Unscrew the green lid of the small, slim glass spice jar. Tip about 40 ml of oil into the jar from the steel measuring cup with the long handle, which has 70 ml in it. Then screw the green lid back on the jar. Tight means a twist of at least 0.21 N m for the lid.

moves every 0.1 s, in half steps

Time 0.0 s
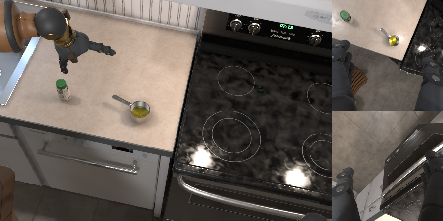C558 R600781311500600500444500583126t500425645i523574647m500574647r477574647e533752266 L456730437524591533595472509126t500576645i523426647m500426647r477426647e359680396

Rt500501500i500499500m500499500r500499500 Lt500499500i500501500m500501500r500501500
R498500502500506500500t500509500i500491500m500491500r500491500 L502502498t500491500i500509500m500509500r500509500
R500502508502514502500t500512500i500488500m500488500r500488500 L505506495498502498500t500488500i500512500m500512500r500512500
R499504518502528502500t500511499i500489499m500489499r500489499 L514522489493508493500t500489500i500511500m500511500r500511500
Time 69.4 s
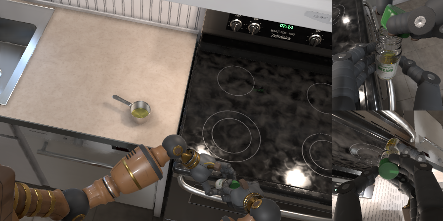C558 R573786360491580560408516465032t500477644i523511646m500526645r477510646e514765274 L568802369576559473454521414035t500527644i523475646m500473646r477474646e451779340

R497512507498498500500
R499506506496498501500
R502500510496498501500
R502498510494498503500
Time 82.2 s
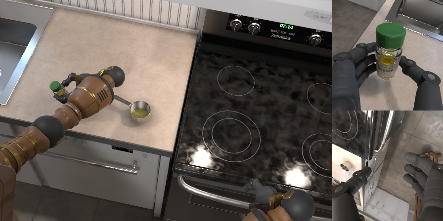C558 R579774344477591534514538408061t500460645i523539646m500539646r477538646e528750275 L421811461413548505500489599035t500527644i523475647m500474646r477474646e429759389

L451498501496542519500
L449496498499542518500
L448496496503542516500
L448494494505544513500
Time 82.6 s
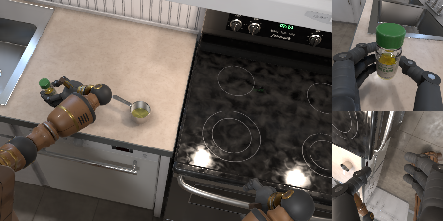C558 R579774344477591534514538408061t500460645i523539646m500539646r477538646e528750275 L411811462413539530528491595035t500527644i523475647m500474646r477474646e408775379

L448492494506548509500
L450494493507550507500
L456492496505552507500
L469492498504554509500
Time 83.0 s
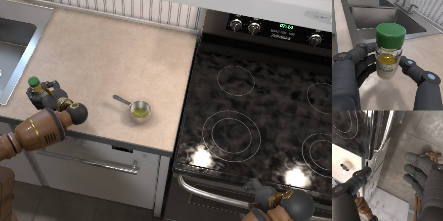C558 R579774344477591534514538408061t500460645i523539646m500539646r477538646e528750275 L400809461431531566567490574035t500527644i523475647m500474646r477474646e378776371

L484492503500554510500
L499496504498552511500
L513500506498552509500
L524502508498554509500
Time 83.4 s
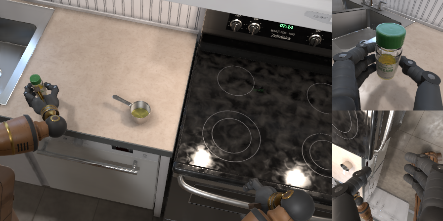C558 R579774344477591534514538408061t500460645i523539646m500539646r477538646e528750275 L401808463461528588591497542035t500527644i523475647m500474646r477474646e357766369

L532504510500554508500
L541506511499554506500
L547508509499556504500
L548510507500554500500
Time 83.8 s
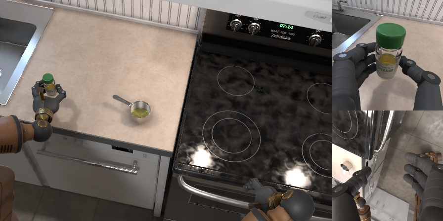C558 R579774344477591534514538408061t500460645i523539646m500539646r477538646e528750275 L411810465498527596600501501035t500527644i523475647m500474646r477474646e347756371

L544516506500548498500
L538520505500542498500
L525526505500530498500
L515530503500518498500
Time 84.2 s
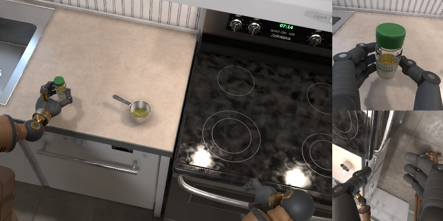C558 R579774344477591534514538408061t500460645i523539646m500539646r477538646e528750275 L419816466524527593597500475035t500527644i523475647m500474646r477474646e345753371

L506526501500508500500
L502520500
L500512500
hold
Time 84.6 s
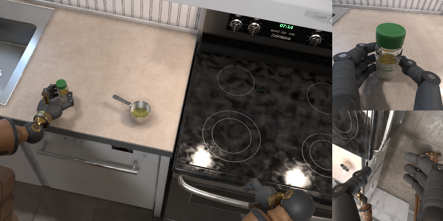C558 R579774344477591534514538408061t500460645i523539646m500539646r477538646e528750275 L420820466526527592596500473035t500527644i523475647m500474646r477474646e347758368

hold
Lt500473490i500515495r500519493
L500500500t500487496i500507498m500509498r500510497
Lt500500499i500500501m500499500r500499500
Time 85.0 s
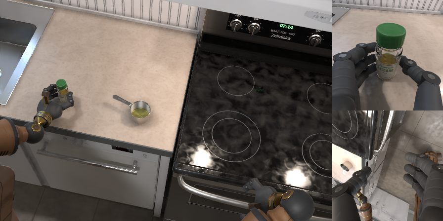C558 R579774344477591534514538408061t500460645i523539646m500539646r477538646e528750275 L420820466526527593596500473036t500528644i523475647m500474646r477474646e347758368

Lt500501500i500498500m500498500r500498500
Lt500502500i500497500m500497500r500497500
Lt500503500i500496499m500496500r500496500
Lt500509500i500490499m500492500r500491500
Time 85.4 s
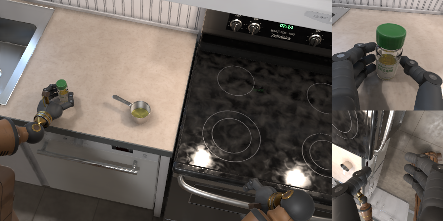C558 R579774344477591534514538408061t500460645i523539646m500539646r477538646e528750275 L420820466526527593596500473043t500531644i523471647m500470646r477470646e347758368

Lt500517500i500483500m500484500r500484500
Lt500520500i500480500m500481500r500481500
Lt500515500
Lt500509500
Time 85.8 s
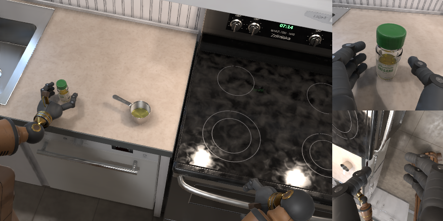C558 R579774344477591534514538408061t500460645i523539646m500539646r477538646e528750275 L420820466526527593596500473080t500549645i523452647m500451646r477451647e347758368

Lm500497500
hold
hold
hold
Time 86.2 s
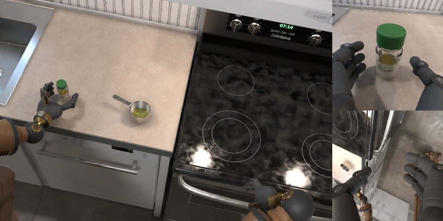C558 R579774344477591534514538408061t500460645i523539646m500539646r477538646e528750275 L420820466526527593596500473084t500552645i523450647m500450646r477450647e347758368

L499496496
L498494492
L495490483
L491486473
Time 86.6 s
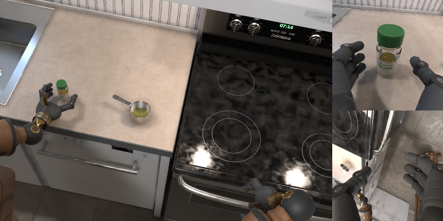C558 R579774344477591534514538408061t500460645i523539646m500539646r477538646e528750275 L419818464526527593596500473084t500552645i523450647m500450646r477450647e346756368

L489478461500502500500
L487470454
L486464450
L484458448
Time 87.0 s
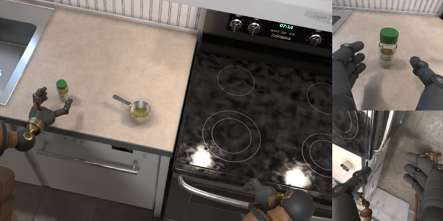C558 R579774344477591534514538408061t500460645i523539646m500539646r477538646e528750275 L416812453527528592596500472084t500552645i523450647m500450646r477450647e340744372

L485460452
L490466461
L493476475
L497486486
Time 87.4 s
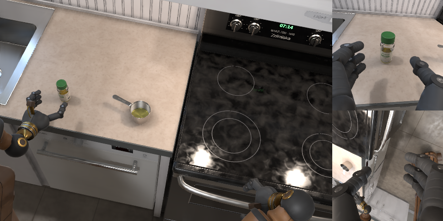C558 R579774344477591534514538408061t500460645i523539646m500539646r477538646e528750275 L414806446527528592596500472084t500552645i523450647m500450646r477450647e342725384

L499492494
hold
hold
hold
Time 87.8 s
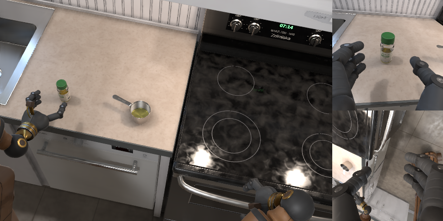C558 R579774344477591534514538408061t500460645i523539646m500539646r477538646e528750275 L414805445527527592596500472084t500552645i523450647m500450646r477450647e343723386

hold
hold
hold
hold
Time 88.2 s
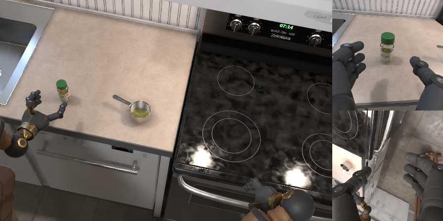C558 R579774344477591534514538408061t500460645i523539646m500539646r477538646e528750275 L414805446527527592596500472084t500552645i523450647m500450646r477450647e343723386

hold
hold
hold
hold
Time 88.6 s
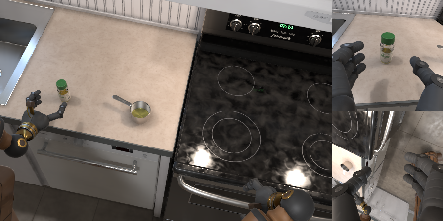C558 R579774344477591534514538408061t500460645i523539646m500539646r477538646e528750275 L414805446527527592596500472084t500552645i523450647m500450646r477450647e343723386

hold
hold
hold
hold
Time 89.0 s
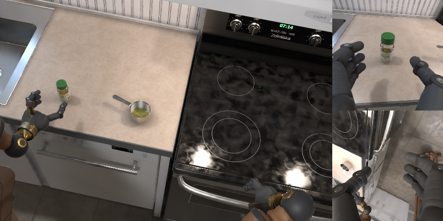C558 R579774344477591534514538408061t500460645i523539646m500539646r477538646e528750275 L414805446527527592596500472084t500552645i523450647m500450646r477450647e343723386

done
